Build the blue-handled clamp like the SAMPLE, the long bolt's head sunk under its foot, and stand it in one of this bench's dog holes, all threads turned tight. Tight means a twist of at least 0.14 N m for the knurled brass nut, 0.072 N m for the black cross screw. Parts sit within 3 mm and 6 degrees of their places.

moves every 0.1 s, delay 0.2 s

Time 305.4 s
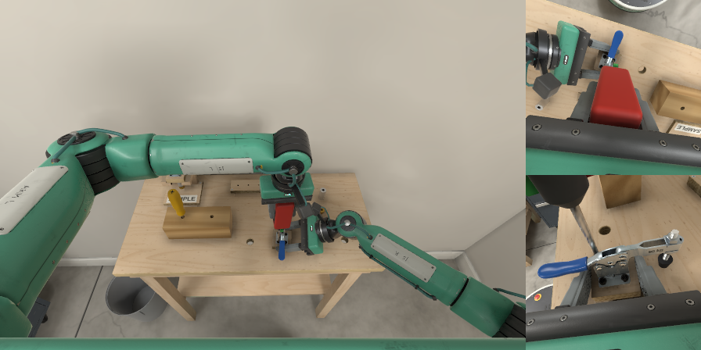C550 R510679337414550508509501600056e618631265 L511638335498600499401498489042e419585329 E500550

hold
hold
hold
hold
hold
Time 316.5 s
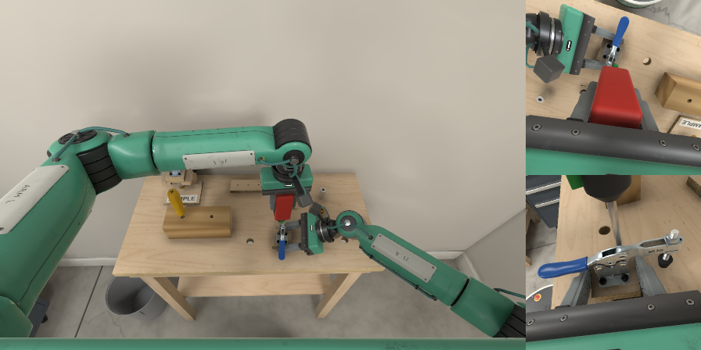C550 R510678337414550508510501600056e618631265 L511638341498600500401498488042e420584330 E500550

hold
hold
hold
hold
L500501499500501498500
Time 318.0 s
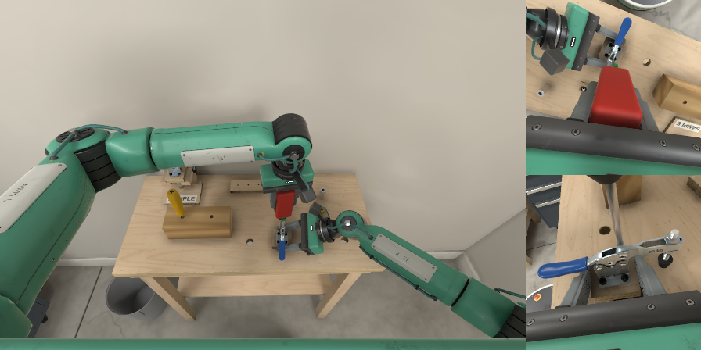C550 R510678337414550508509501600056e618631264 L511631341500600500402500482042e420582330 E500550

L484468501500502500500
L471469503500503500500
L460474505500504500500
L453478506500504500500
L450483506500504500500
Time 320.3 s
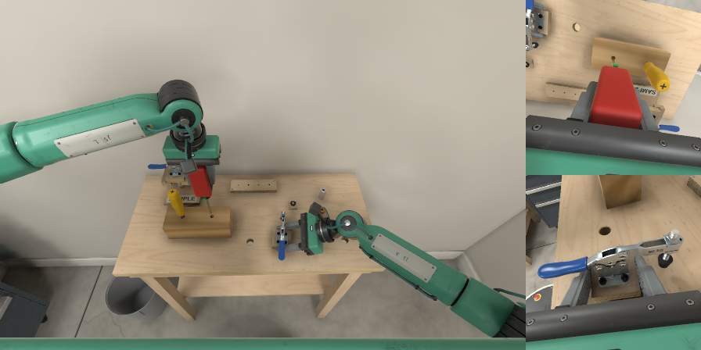C550 R510678337414550508509501600056e618631264 L462622349500600500400500498042e377574313 E500550

hold
L500501498
L500505498
L500512499
L500517499
L500520498
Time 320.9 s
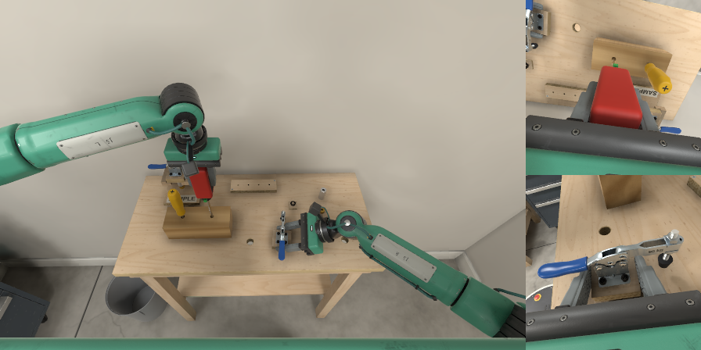C550 R510678337414550508509500600056e618631264 L462626349500600500400500498042e377575313 E500550

L500522498
L500521499
L500519499
L500514499
L500509498
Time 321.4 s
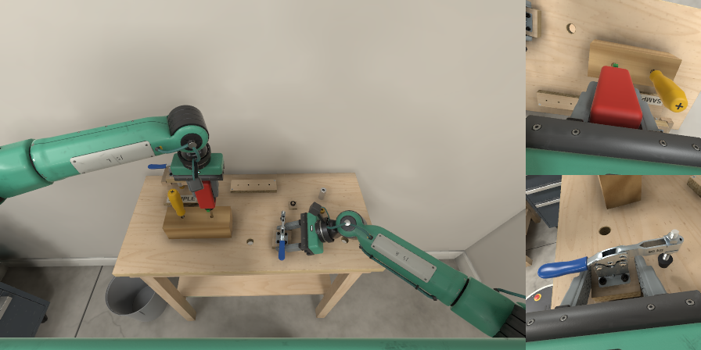C550 R510678337414550508509501600056e618631264 L462638349500600500400500498042e377581312 E500550

L500505499
L500502499
L500500499
hold
hold
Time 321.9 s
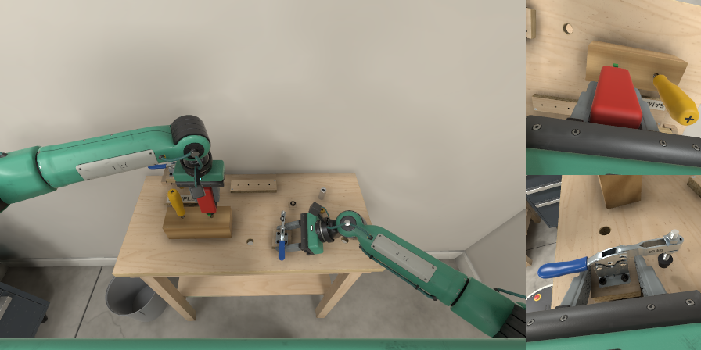C550 R510678337414550508509501600056e618631264 L462642349500600500400500498042e377582311 E500550

L500499499500500500520
hold
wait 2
L500498499
R500498499 L500493499
R500495499 L500486499
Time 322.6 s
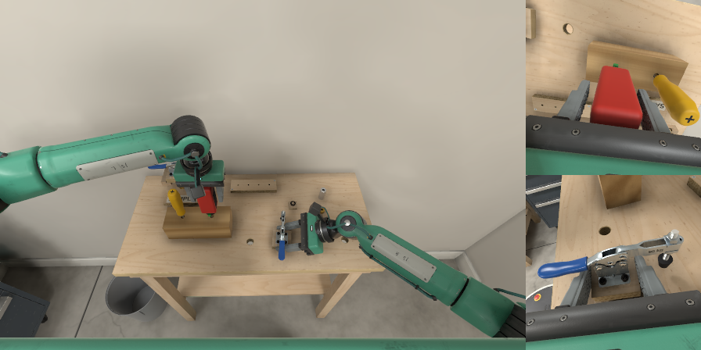C550 R510678337414550508509501600056e618631264 L462642349500600500400500498062e377582312 E500550

R500486499500500500500 L500476499
R500478499 L500468498
R499470499499500500500 L502464499500497499500
R500463498498500500500 L506465500499492498500
R501461497490502501500 L517470504497484495500
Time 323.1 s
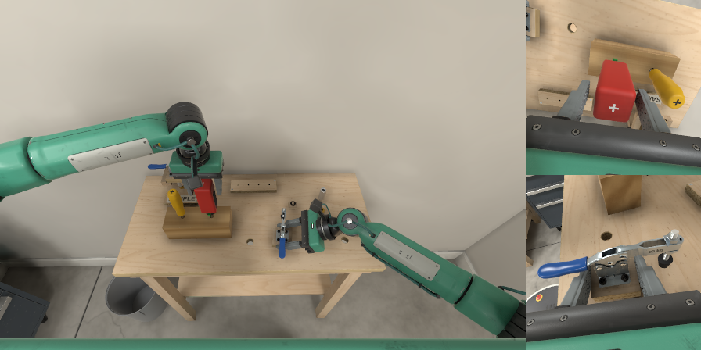C550 R510672337414551507509501600056e621628266 L462630349500600500400500498062e376577313 E500550

R501462496481503503500 L530479508495476493482
R502462496471504504500 L541491512495475493500
R502462495463506505500 L547503514496477494500
R503464494460507507500 L549512514496479495500
R502466493459507508500 L548517513497482496500
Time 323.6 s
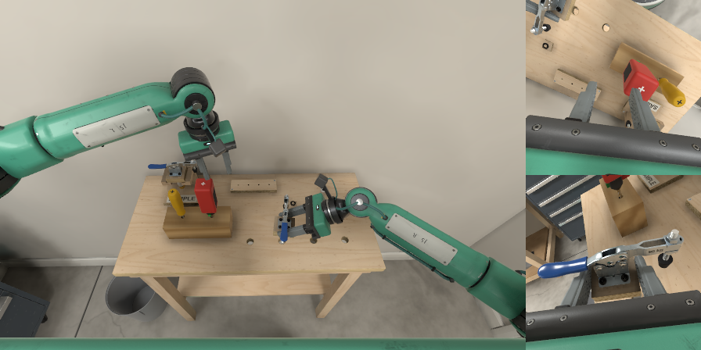C550 R511651336412547495514536592056e625622272 L477619354511599495408509462044e389577320 E500550

R502468493459506509500 L546522512497484495500
R502470493460506510500 L544526513498485495500
R501475494460507511500 L541529514497486495500
R501479495460507512500 L541530516497487494500
R502484495461506513500 L541530517497488495500
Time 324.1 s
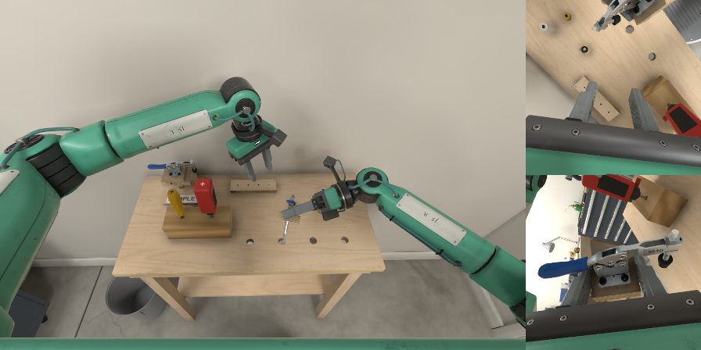C550 R512634332404520479511592537056e625622272 L503631361522597493426512433044e409587326 E500550

R502488495461506514500 L541529517496489495500
R502491496461507515500 L541528517495488495500
R501494496462507516500 L540527518494488495500
R501496495463507517500 L539526518493487495500
R502496496463507518500 L537526516493486495500
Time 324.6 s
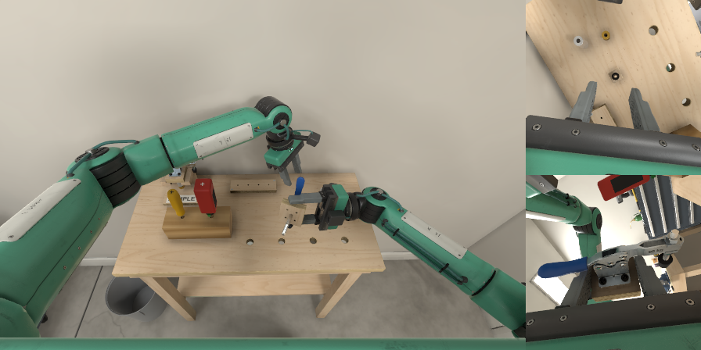C550 R513628331402480492485592464056e623629260 L526647371532594489445509417044e432595326 E500550

R502497497463507519500 L532526511493487496500
R502497497464507520500 L525524506494489496500
R502498497466506520500 L515518502496493497500
R502498497469506519500 L506512499499497499500
R501499498477505515500
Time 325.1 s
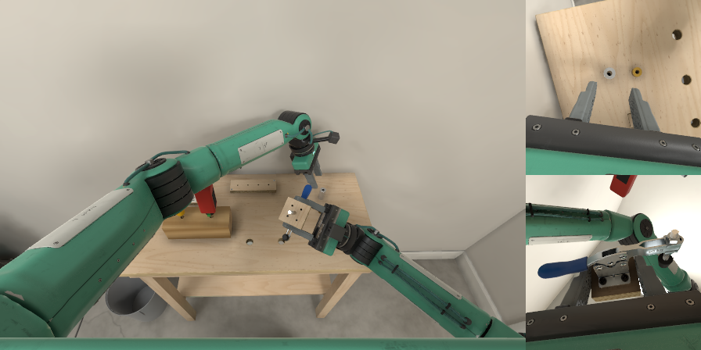C550 R515627329419452533450529418056e617637239 L544662378543589484467499406044e453599323 E500550

R500499498485503510500
R500498499493501505500
hold
hold
L499499499
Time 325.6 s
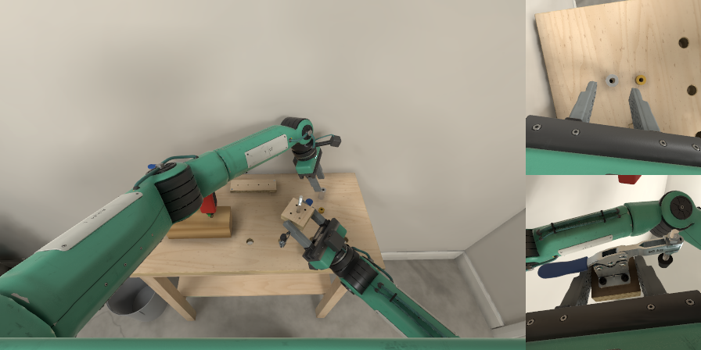C550 R516627329429449550443498418056e612640230 L545663378543589485467500405044e455599323 E500550

hold
hold
L498499498
R498498498 L497499499
hold
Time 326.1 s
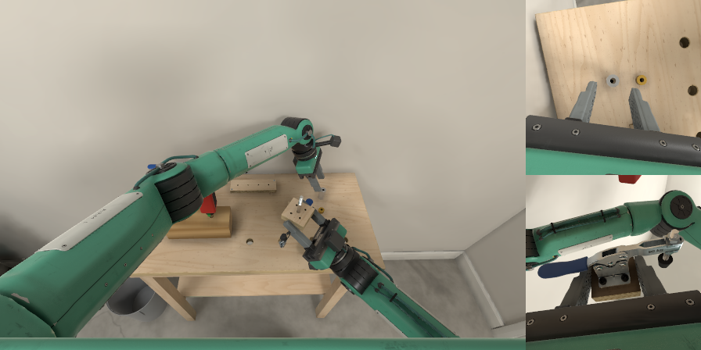C550 R516627329429449549443499418056e612640230 L545663378543589485467500406044e454599323 E500550

hold
L499498498
hold
L500501498
L502506498
L505511497
R499499499 L508517496500499500500
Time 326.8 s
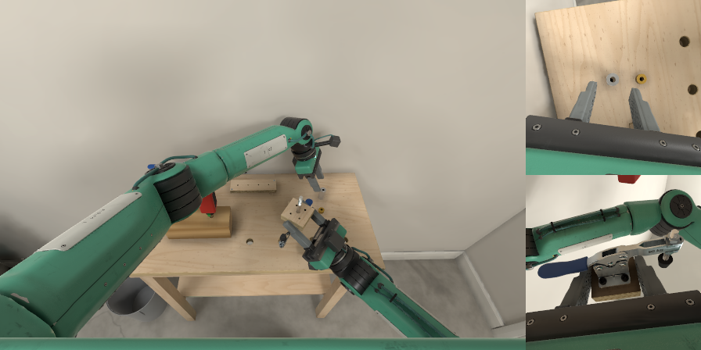C550 R516627329429449549443499418056e612640230 L545664378543589485467500406044e455600322 E500550

L509518496
L507515496
L504509497
L501505498
L500501498
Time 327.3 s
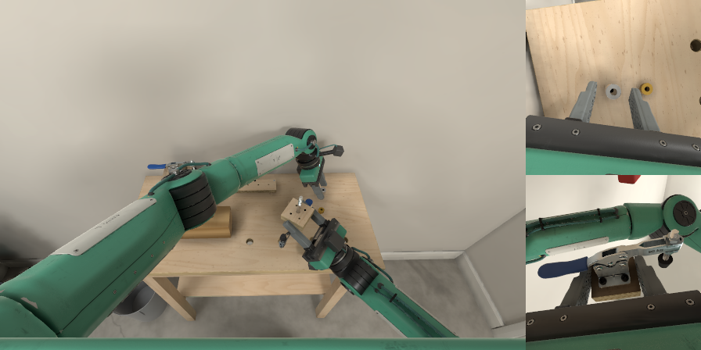C550 R516627329429449549443499418056e612640230 L549673377543589485468500405044e463601319 E500550

hold
L499499499500500500460
L499499499500500500460
L499498498500500499460
hold
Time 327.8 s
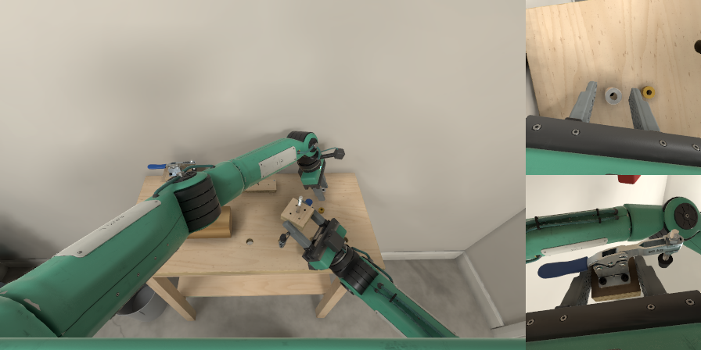C550 R516627329429449549443499418056e612640230 L550674377543589485468500405044e464601319 E500550

L498498499500500500500
hold
L499499498500500500475
L499499498
hold
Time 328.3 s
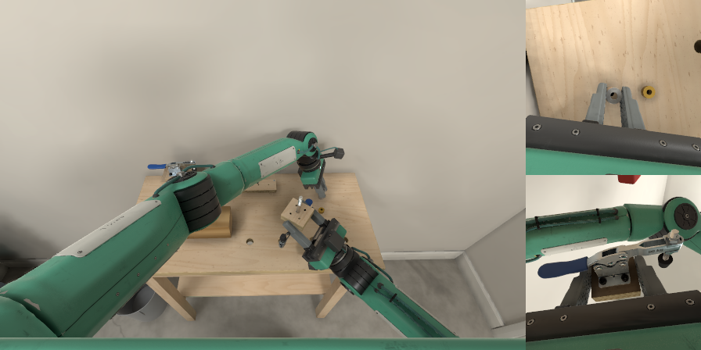C550 R516627329429449549443499418056e612640230 L550674377543589485468500405018e464601319 E500550

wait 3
L499494498
L498488498
L495476497500497501500
L491466494500494502500
L483459488499492502500e460498509
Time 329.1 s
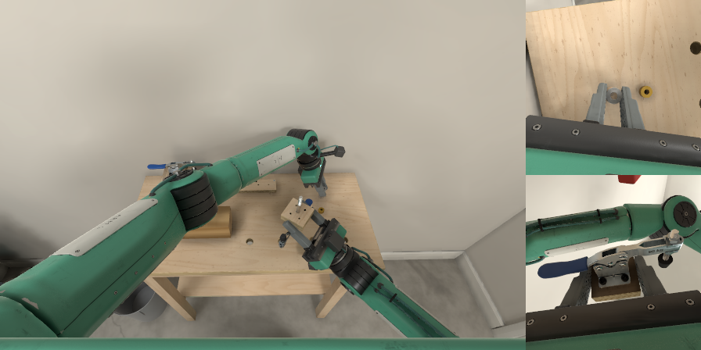C550 R516627329429449549443499418056e612640230 L549669376543589486470499405018e459601321 E500550

L475458482498490502500
L469459478499489503500
L466461475499490503500
L465462474499491503500
L465464473499492503500
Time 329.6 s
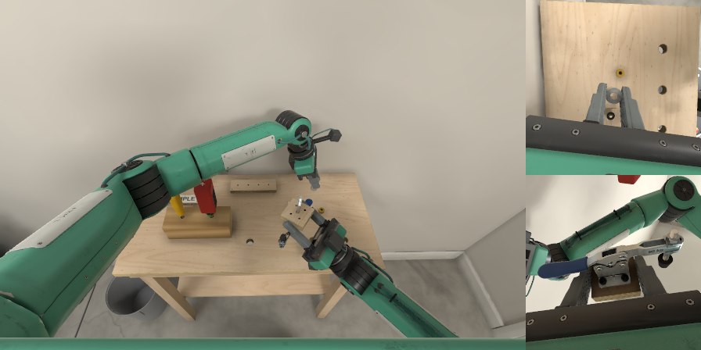C550 R516627329429449549443499418056e613640230 L536647367540591493488498401018e433599325 E500550

L464465472500492502500
L464465471501492502500
L467464469501491502500
L470464467501490501500
L475463465502488501500
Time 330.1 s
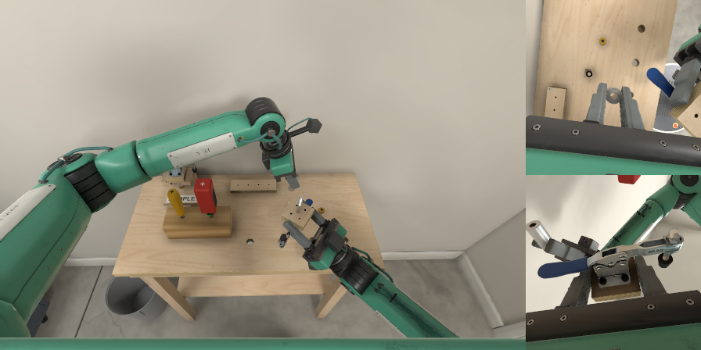C550 R516627329429449549443499418056e613640230 L517628352537593501505499400018e410593324 E500550

L481462463502486501500
L488462461501483500500e493492500
L495463461501480498500
L503464462501476497500
L509467466501472496500
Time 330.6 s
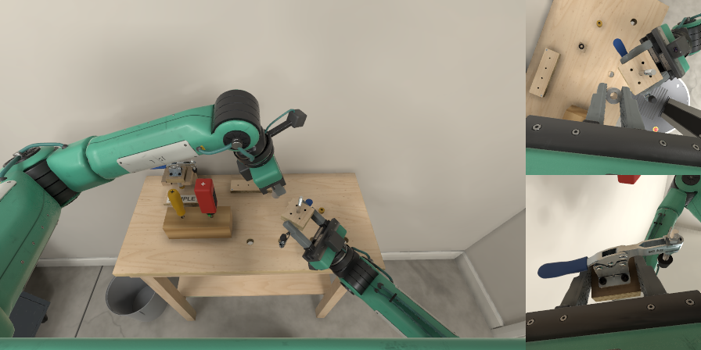C550 R516627329429449549443499418056e613640230 L508608332535592515534502406018e401588323 E500550

L513477478502471495500
L514488490502473495500e525483513
L512497499501482496500e515482509
L507500503501492498500
L502501502
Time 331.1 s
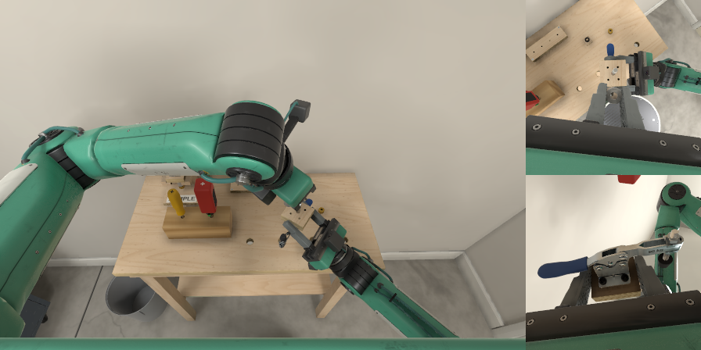C550 R516627329429449549443499418056e612640230 L514598322531589533573500432018e413581330 E500550

hold
L499499499
hold
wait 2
L500500499
hold
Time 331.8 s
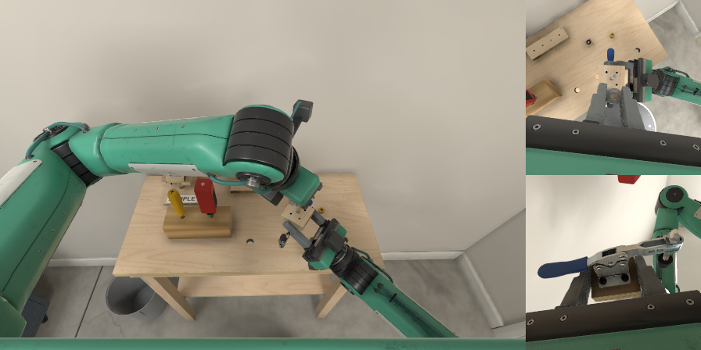C550 R516627329429449549443499418056e612640230 L515599323531589534574500433018e415581330 E500550

hold
hold
L502500502
L505500505
L508501508499500500500
L510503510
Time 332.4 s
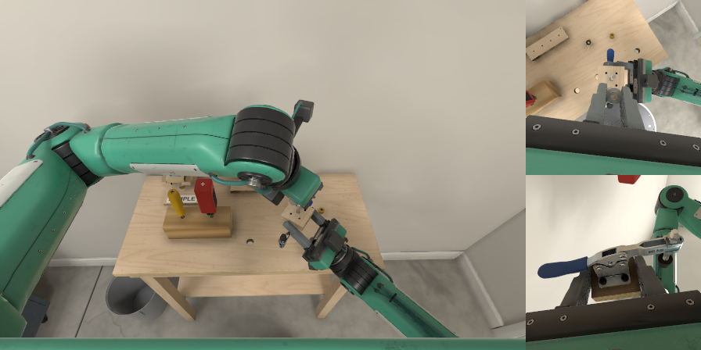C550 R516627329429449549443499418056e613640230 L516599324531589534574500433018e416581330 E500550

L508504507
L503505503
L500505500
L499504499
L499503499
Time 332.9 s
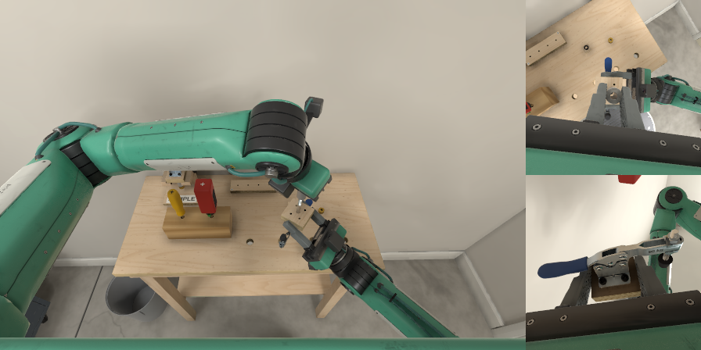C550 R516627329429449549443499418056e612640230 L520602328531589533574499433018e417582330 E500550

L499503499
L499502499
L499501499
hold
hold
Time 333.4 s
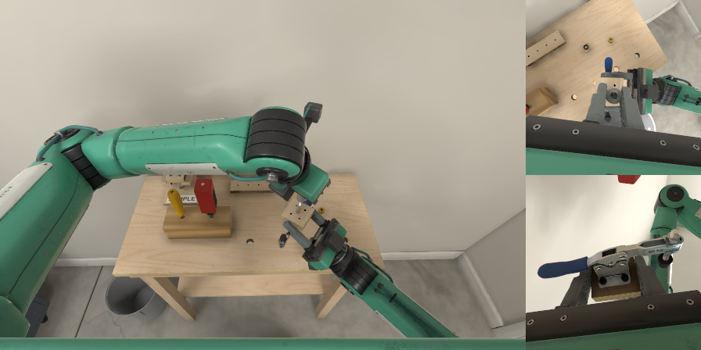C550 R516627329429449549443499418056e612640230 L520604328531589533574499433018e417583330 E500550

hold
L499505498
L499511498
L499517499
L499521499
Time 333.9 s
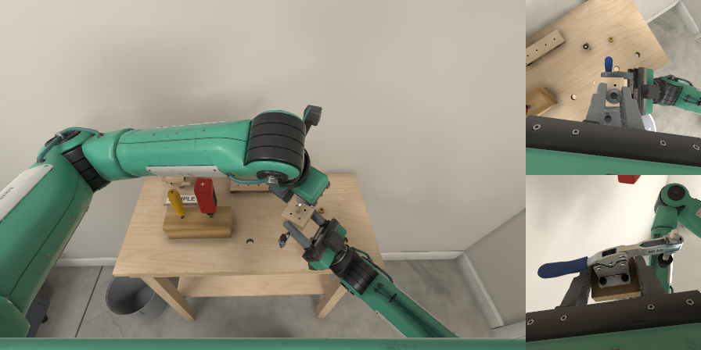C550 R516627329429449549443499418056e612640230 L520606328531589533574499433018e417585329 E500550

L499519498
L499515498
L500509499
L500504499
L499501498
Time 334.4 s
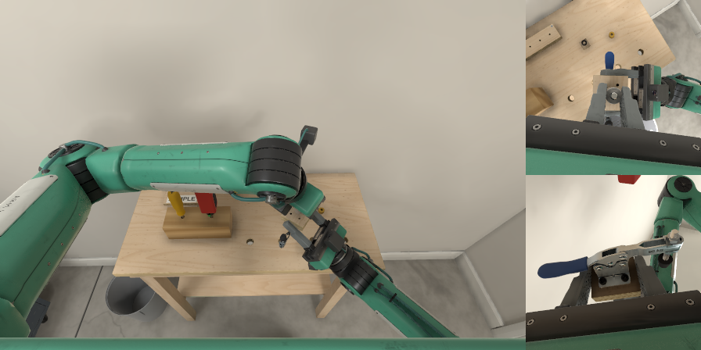C550 R516627329429449549443499418056e613640230 L520616328531589533574499433018e415590327 E500550

L499500498
hold
hold
L499499499500500500522
hold
hold
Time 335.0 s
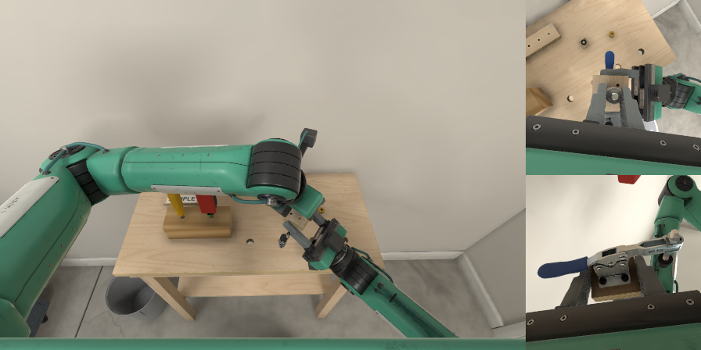C550 R516627329429449549443499418056e613640230 L520616328531589533574499433024e415590327 E500550

hold
R497501495500499500500 L498497498
R494507488500496499500 L497493497
R489515478500492498500 L495487494500499500500
R483523467500487498500 L493481492500498500500
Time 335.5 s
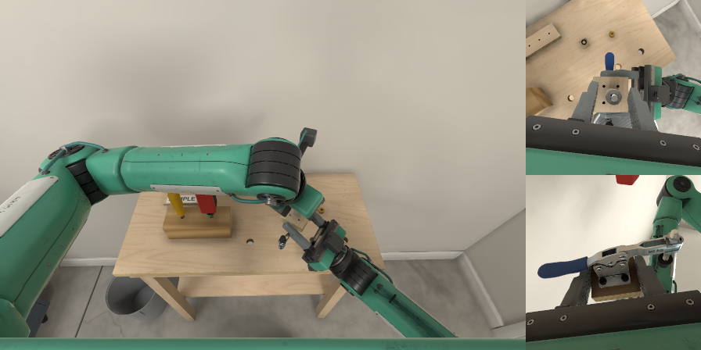C550 R515629327428450548446499416056e613640230 L519615328531589533574499433040e415590327 E500550

R480528459500484499500 L493484495500491501500
R480529457500483500500 L494494501499479502500e513486508
R483524463501485501500 L498510509500472502500e517484509
R488517473501490502500 L503527518501470501500e518487507
R492510484500494501500 L506539524502472501500e521502502
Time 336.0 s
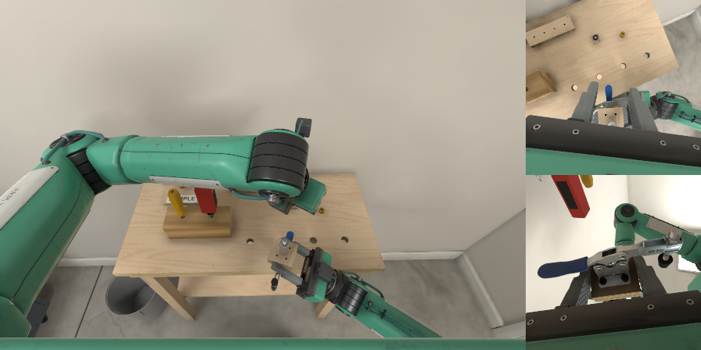C550 R506643307417451526470500405056e616639233 L517611328518590540590501456040e420583330 E500550

L507543527503476501500e520506501
L508545527504480500500e520503501
L509544527505483500500
L510544527505485500500
L510545527504487499500
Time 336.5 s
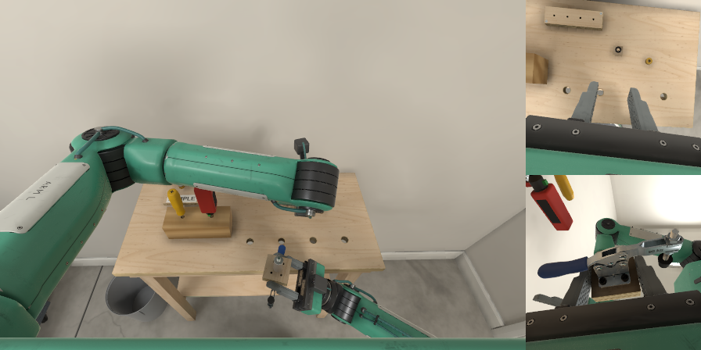C550 R504646303416450522475499403056e615639234 L521635343498587548600503499040e431585330 E500550

L509544527505488499500
L507544527505488499500
L505541525505490499500
L500536521504492499500e515513493
L498527516503494499500e511502498
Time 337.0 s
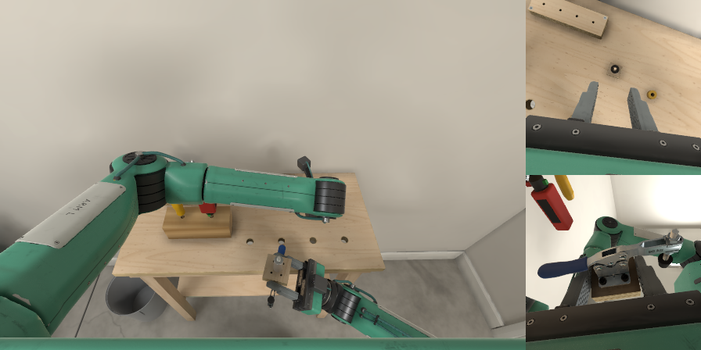C550 R504646303416450522475499403056e615639234 L526660359486583554597502523040e442598326 E500550

L497517510e507497501
L498508505e503496501
hold
hold
hold
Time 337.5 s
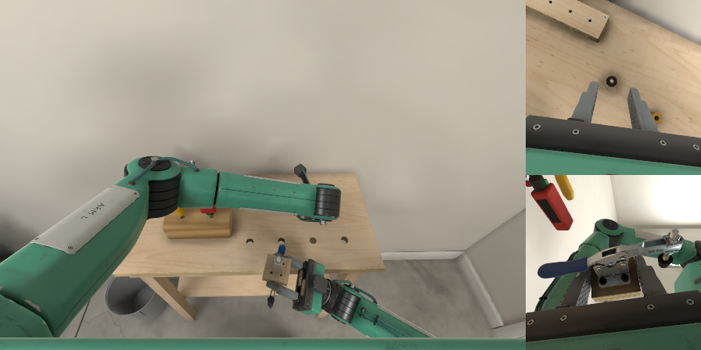C550 R504646303416450522475499403056e614639234 L525669365483582555596500529040e446597325 E500550

hold
hold
R499499500
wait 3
L497503502
L496507505
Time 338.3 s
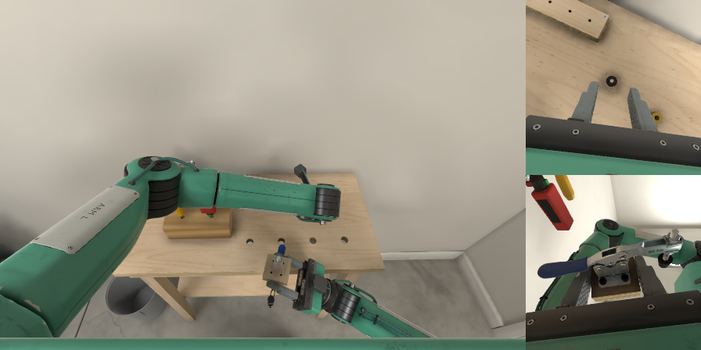C550 R504646303416450522475499403056e614639234 L525669365483582555596500529040e446597325 E500550

L495512507
L495515509
L496513508
L497509506
L498505503
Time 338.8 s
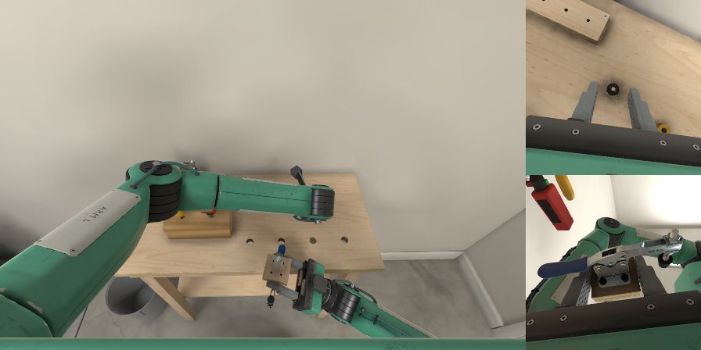C550 R504646303416450522475499403056e614639234 L523676369483582555596500529040e446600324 E500550

L498502501
hold
hold
R499499499 L499499499500500499460
hold
L499499499500500500500
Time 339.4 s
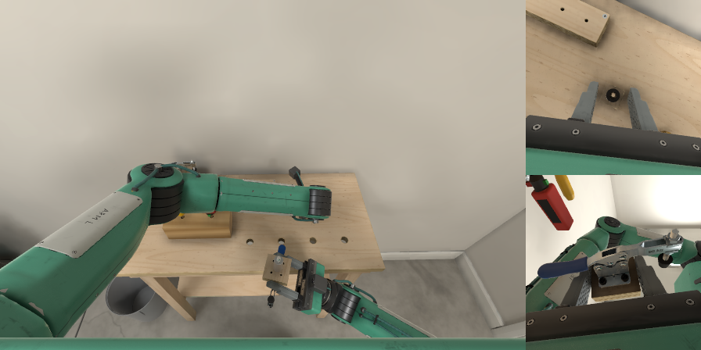C550 R504646303416450522475499403056e614639234 L523678370484582555596500529039e446601324 E500550

hold
hold
hold
L499495499
L499490499
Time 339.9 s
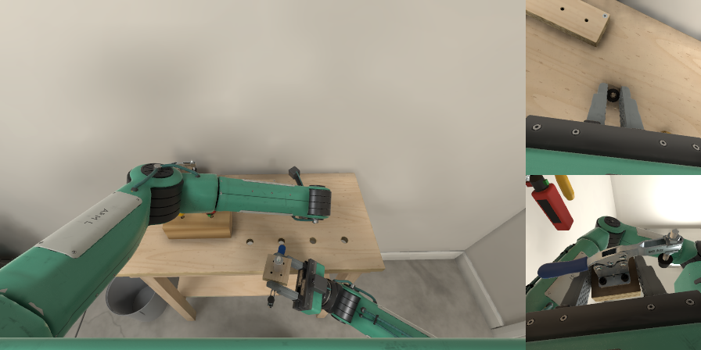C550 R504646303416450522475499403056e614639234 L523677370484582555596500529017e446601324 E500550

L499482498500501500500
L498474496499503500500
L496465489498506500500
R499497499 L494460481497509501500
R502491500501501500500 L491458475496511501500
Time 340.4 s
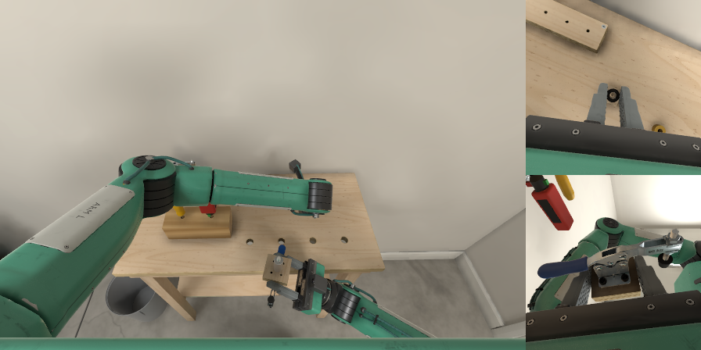C550 R504646303416450522475499403056e614639234 L522666368487583554597500524017e441595327 E500550

R507482502501503499500 L489458470496512501500e475476509
R514469502501506499500 L489459467496511501500e477476508
R521460500502508500500 L489460466496511502500e480478506
R529462500503509500500 L488460465497510502500e483480504
R535471503503509500500 L488460465497510501500e483480503
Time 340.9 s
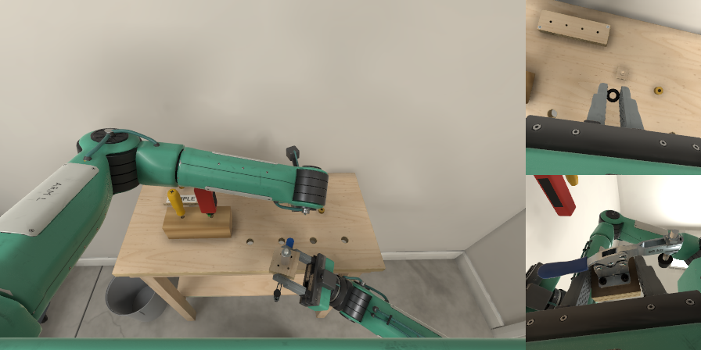C550 R510633304418450528467501406056e622634229 L517643352496586551600503502017e428582331 E500550

R537489511503509500500 L488460465497511501500e483478503
R534506520502509501500 L489459466497513500500
R518513530500509502500 L491460467498516499500
R497511536498508502500 L492460467500518498500
R478501536497507501500 L494460468502522496500
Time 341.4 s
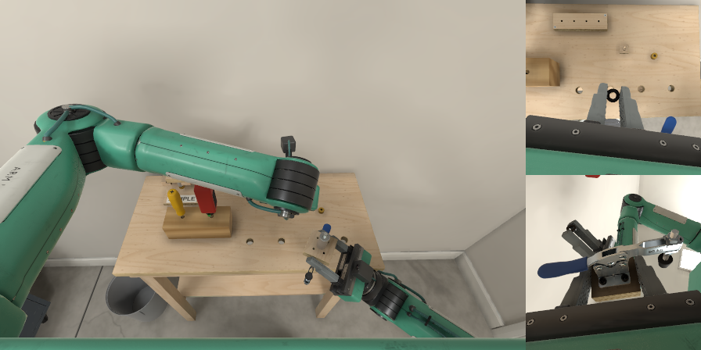C550 R528630313424449539452505413056e626629224 L512622334508588547597503478017e418571333 E500550

R468492531497505501500 L497462471504525495500
R473488523498504501500 L503472480505526495500
R484489515499503501500 L509484491505524496500e480490496
R493493507 L510495500503516497500
R498497502 L508500504502507499500
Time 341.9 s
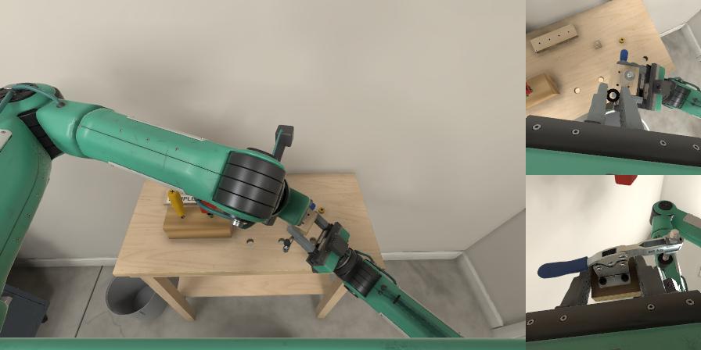C550 R517627329429449548444500417056e615639231 L513605322535583543578499438017e408562331 E500550

R499498500500500500500 L504501502
R499499499
hold
L499499499
hold
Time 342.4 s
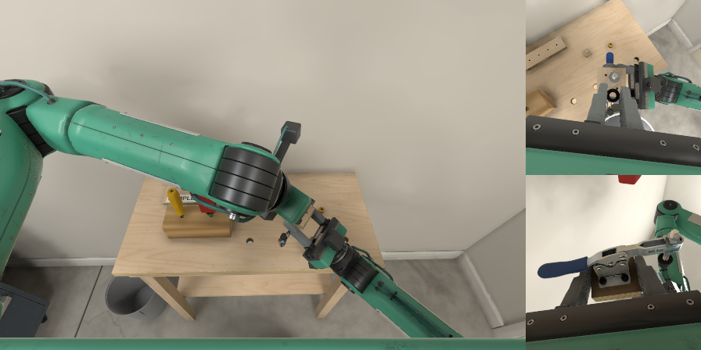C550 R516626329429449549444500417056e614640231 L515605323538582542574500433017e407561331 E500550

L500500500
L502500502
L505501504
L509502507
L511503510
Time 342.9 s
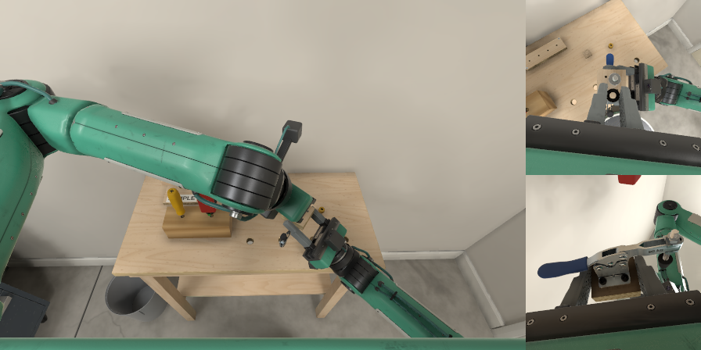C550 R516626329429449549444500417056e614640231 L516605325538582542574500433017e408562331 E500550

L509504509
L505505505
L502505502
L500504499
L499504499
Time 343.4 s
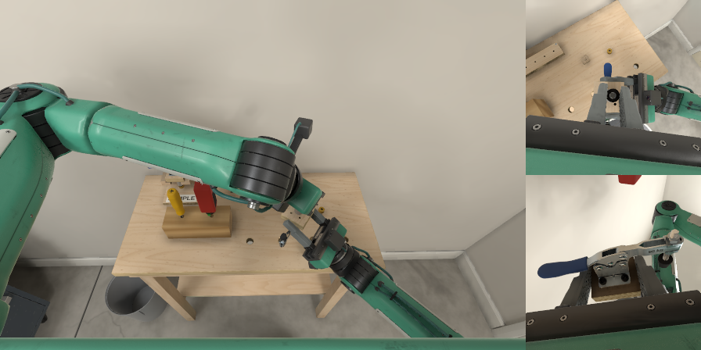C550 R516626329429449549444500417056e614640231 L520608329538582542574500433017e411564332 E500550

L499503499
L499502499
hold
L499500499
hold
